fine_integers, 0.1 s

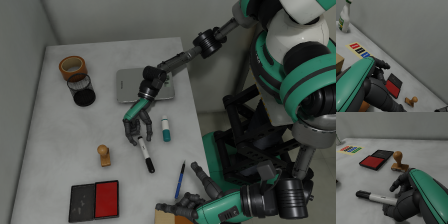R 507 129 29, -18 71 -68, 97 24 0, 19, tips 16 23 124, 16 70 125, 6 43 74, -10 40 66, -21 39 59. L 425 386 256, 60 -71 -37, -74 -67 9, 72, tips 15 12 123, 15 -106 124, 6 -43 74, -10 -40 66, -21 -39 60. Camera 476 602 841, -7 -58 -81, -99 11 1
50673,12900,2894,-14845,-18961,-6476,1879,1556,2317,12404,1569,7042,12508,604,4350,7370,-974,4012,6564,-2145,3921,5927,42545,38629,25644,20805,-8409,13421,7180,1510,1230,12298,1541,-10551,12378,597,-4347,7413,-976,-4006,6618,-2146,-3923,5974

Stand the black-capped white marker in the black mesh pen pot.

50689,12909,2260,-14843,-18956,-6487,1908,1456,2017,12404,1469,7342,12508,604,4350,7470,-974,4012,6664,-2059,3922,5853,42544,38628,25650,20808,-8410,13420,7166,1502,1195,12310,1562,-10563,12422,597,-4346,7402,-979,-4011,6598,-2130,-3923,5969
